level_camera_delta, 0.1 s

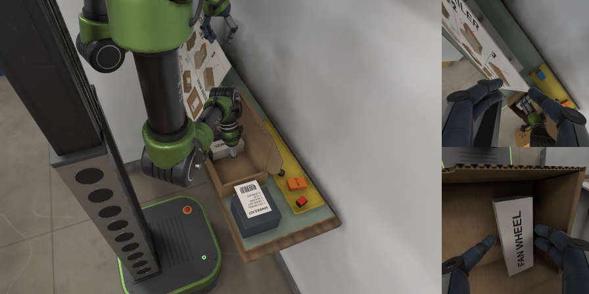R 40 822 683, -5 94 34, -37 -34 87, 61, tips 0 -40 145, 12 38 146, -12 38 146. L 11 530 905, 13 99 5, 91 -10 -41, 39, tips 0 28 145, 12 -28 146, -12 -28 146. Base. Camera 885, 2 77 63, 100 -2 0

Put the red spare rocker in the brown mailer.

R500493498500500500501t500500500i500500500m500500500 L500500500500500500501i500499500m500500500 B500500500
